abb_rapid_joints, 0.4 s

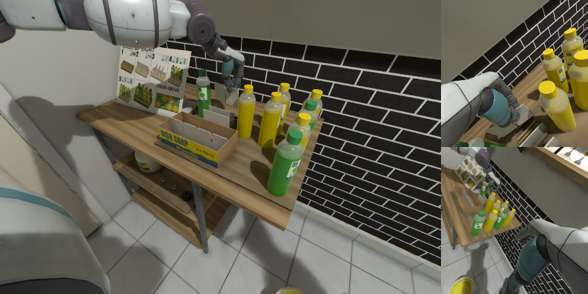R joints 127 58 -51 126 96 -90 30, 576 -158 343, 0 0 -100, 77 64 0, 119, tips 21 -14 152, 30 130 154, 6 130 155. L joints 0 113 34 103 87 -43 28, 787 456 177, 8 1 -100, -99 12 -8, 0, tips 21 -48 153, 30 -68 154, 6 -66 155. Torso joints 274. Base. Camera 244 55 451, 58 49 -65, 65 -76 0
T_ROB_R: MoveAbsJ [126.7,57.7,-50.6,126.2,95.5,-89.5,30.2], vmax, fine, tool0;
T_ROB_R: g_MoveTo 119.0;
T_ROB_R: Set_thumb [21.3,-13.6,151.9];
T_ROB_R: Set_index [29.9,129.6,153.6];
T_ROB_R: Set_middle [5.8,130.3,154.5];
T_ROB_L: MoveAbsJ [-0.3,112.9,34.1,103.2,87.5,-43.3,27.5], vmax, fine, tool0;
T_ROB_L: g_MoveTo 0.0;
T_ROB_L: Set_thumb [21.4,-48.0,153.1];
T_ROB_L: Set_index [29.5,-67.5,154.2];
T_ROB_L: Set_middle [6.2,-66.2,154.8];
Set_torso [273.8];
Set_base [0.0,0.0,0.0];

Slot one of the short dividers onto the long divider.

T_ROB_R: MoveAbsJ [126.8,57.6,-50.6,126.2,95.5,-89.6,30.3], vmax, fine, tool0;
T_ROB_R: Set_thumb [21.2,-13.5,151.9];
T_ROB_R: Set_index [30.0,129.5,153.6];
T_ROB_R: Set_middle [5.7,130.2,154.5];
T_ROB_L: MoveAbsJ [1.3,103.5,39.8,104.1,107.2,-50.1,-11.2], vmax, fine, tool0;
T_ROB_L: Set_thumb [22.1,-56.7,150.5];
T_ROB_L: Set_index [29.1,-62.5,152.6];
T_ROB_L: Set_middle [6.4,-62.0,152.9];
Set_base [0.2,0.0,0.0];
